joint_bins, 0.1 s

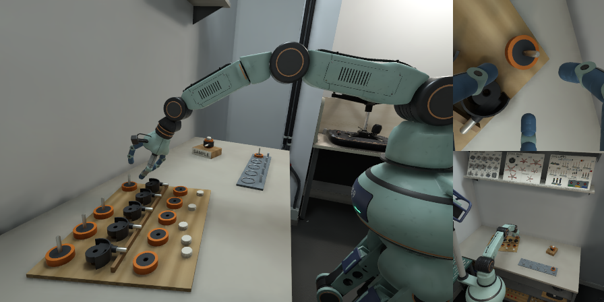R joints -5 69 48 1 28 57, 791 81 87, 50 6 -87, 54 -80 25, 69, tips 0 -43 146, 37 21 147, -37 21 146. Torso joints 307. Base. Camera 340 711 391, 23 -93 -29, -96 -26 9

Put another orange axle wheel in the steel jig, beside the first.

126 130 123 125 127 133 124 128 128 128 128 128 128 128 128 128 128 128 128 128
